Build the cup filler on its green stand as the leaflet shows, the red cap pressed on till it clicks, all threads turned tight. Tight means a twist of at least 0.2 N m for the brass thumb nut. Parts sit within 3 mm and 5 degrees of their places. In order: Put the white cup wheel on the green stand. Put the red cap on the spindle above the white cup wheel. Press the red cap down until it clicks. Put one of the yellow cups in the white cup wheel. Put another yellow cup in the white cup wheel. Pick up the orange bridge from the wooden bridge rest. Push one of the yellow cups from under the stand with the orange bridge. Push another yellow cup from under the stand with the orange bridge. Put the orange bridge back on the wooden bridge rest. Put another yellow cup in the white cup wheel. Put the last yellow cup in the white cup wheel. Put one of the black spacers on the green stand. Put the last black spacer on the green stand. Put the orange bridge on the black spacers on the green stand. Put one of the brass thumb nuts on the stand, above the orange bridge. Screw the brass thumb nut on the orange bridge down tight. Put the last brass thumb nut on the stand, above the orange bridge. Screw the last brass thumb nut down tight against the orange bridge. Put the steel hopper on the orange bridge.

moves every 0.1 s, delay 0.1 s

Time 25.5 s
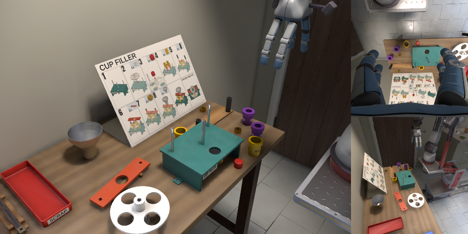C533 R567574434500600500434499425126t518426647i518574647m482574647r482426647e657502406

hold
B495500500
B482500500
B467500500
B461500500
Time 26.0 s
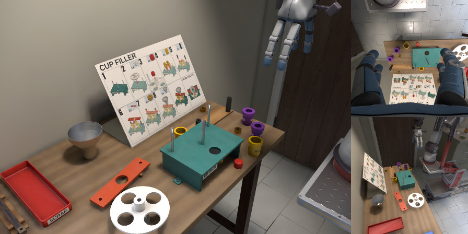C533 R570574431500600499434499425126t518426647i518574647m482574647r482426647e658502405

B468500500
B485500500
hold
hold
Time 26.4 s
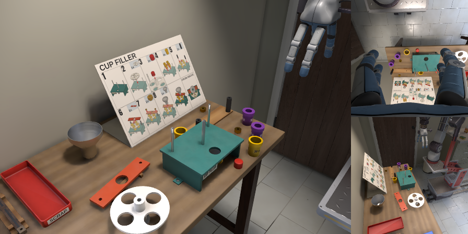C533 R578574423500600500434499425126t518426647i518574647m482574647r482426647e668502396

hold
hold
hold
R491505497t500502500i500499500m500499500r500501500
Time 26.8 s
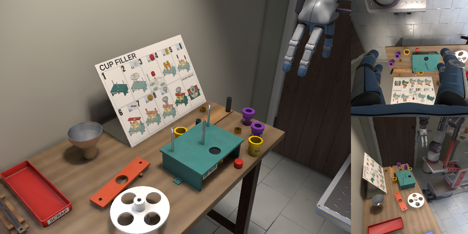C533 R577574424500600500434499425126t518426647i518574647m482574647r482426647e667502397

R481510493t500505500i500495500m500495500r500505500
R469517488t500508500i500492500m500492500r500508500
R461520484t500510500i500490500m500490500r500510500
R456524483t500510500i500490500m500490500r500510500
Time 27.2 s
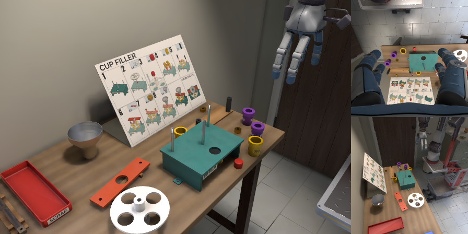C533 R568579420500600500434500425118t518433647i518567647m482567647r482433647e661500400

R455524482t500508500i500490500m500490500r500510500
R454524482t500506500i500489500m500489500r500511500
R454524482t500505500i500489500m500489500r500511500
R454525483t500505500i500489500m500489500r500511500
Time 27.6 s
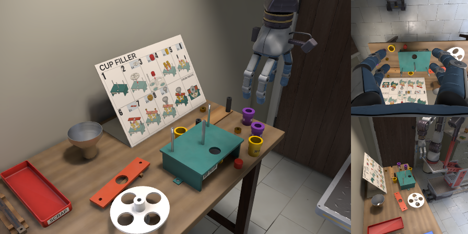C533 R550589413501600500434500425094t518444647i518554647m482554647r482446647e642498405

R454524483t500507500i500489500m500489500r500511500
R454524482t500508500i500489500m500489500r500511500
R455524482t500508500i500489500m500489500r500511500
R455525482t500508500i500489500m500489500r500511500
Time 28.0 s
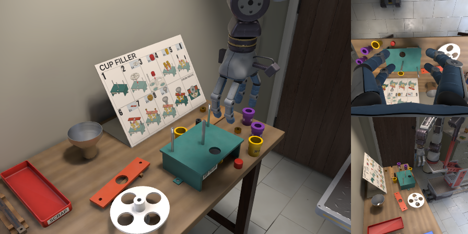C533 R531600405501600500433500425072t518452647i518541647m482541647r482459647e620500405

R454524482t500508500i500488500m500488500r500512500
R454524482t500509500i500494500m500494500r500506500
R454524483t500509500i500494500m500494500r500506500
R455524483t500510499
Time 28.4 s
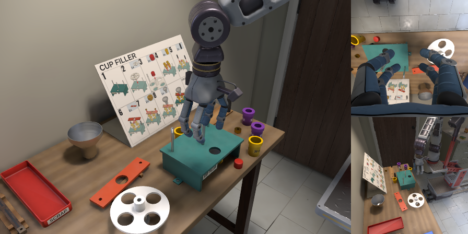C533 R512610397500600500433500425051t518463647i518530647m482530647r482470647e600507403

R455524482t500501499i500498499m500498499r500502499
R455524482t500508498i500486496m500486496r500514496
R454525482t500501501i500499500m500499500r500501500
R454525483t500504501
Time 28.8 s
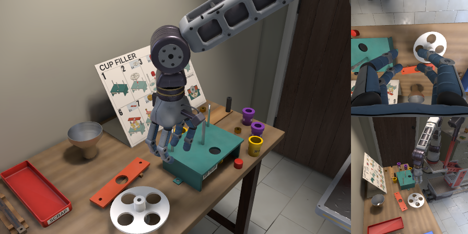C533 R493620389501600500433500425034t518471646i518521645m482521645r482479645e581517399

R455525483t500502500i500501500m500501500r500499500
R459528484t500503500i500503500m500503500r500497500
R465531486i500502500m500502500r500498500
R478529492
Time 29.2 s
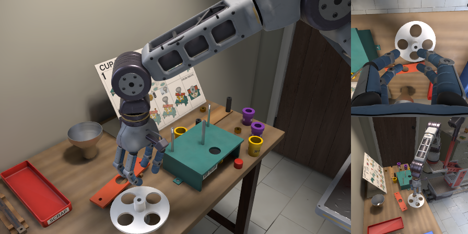C533 R475631382501600500434500425035t518474646i518524646m482524646r482476646e564532395

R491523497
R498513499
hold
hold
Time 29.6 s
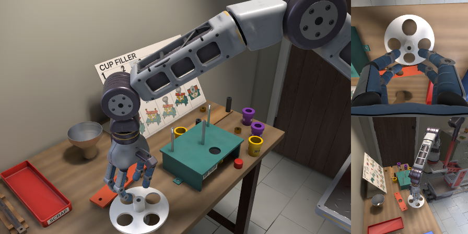C533 R471639381500600500434500425036t518474647i518526646m482526646r482474646e557540393

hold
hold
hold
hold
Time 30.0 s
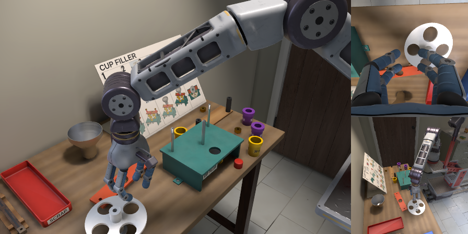C533 R471639381500600500434500425036t518474647i518526646m482526646r482474646e557540393

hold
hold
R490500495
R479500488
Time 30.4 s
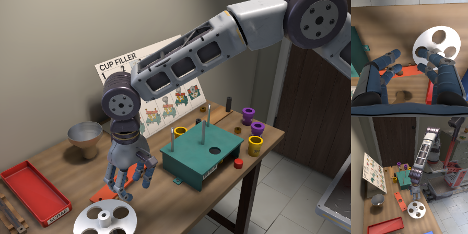C533 R471639381500600500434500425036t518474647i518526646m482526646r482474646e557540393

R465501479
R458500475
R462502478
R474501485
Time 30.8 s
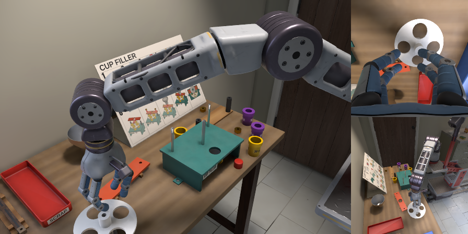C533 R456639372500600500434500425036t518474647i518526646m482526646r482474646e549554389

R486500492
hold
hold
hold
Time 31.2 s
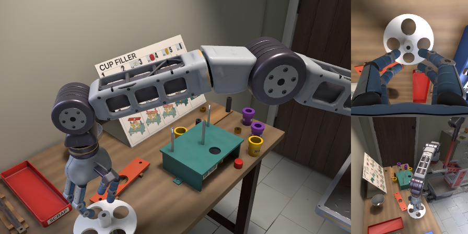C533 R452639369500600500434500425036t518474647i518526646m482526646r482474646e544565387

R502507501
R503514501
R502520501
R501521500
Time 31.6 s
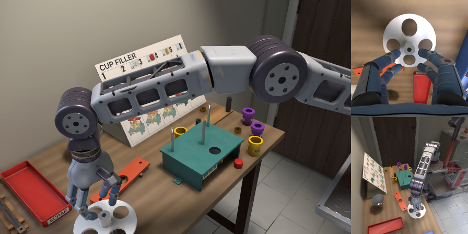C533 R452643369500600500434500425036t518474647i518526646m482526646r482474646e544565387

R501518500
R500512500
R500506500
hold
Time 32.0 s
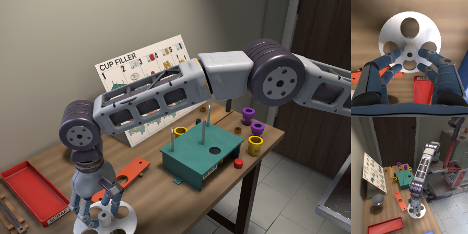C533 R452649369500600500434500425036t518474647i518526646m482526646r482474646e543566387

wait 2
Rt500502500i500499500m500499500r500501500
Rt500506500i500495500m500495500r500505500
Ri500492500m500492500r500508500
Rt500505500i500494500m500494500r500506500
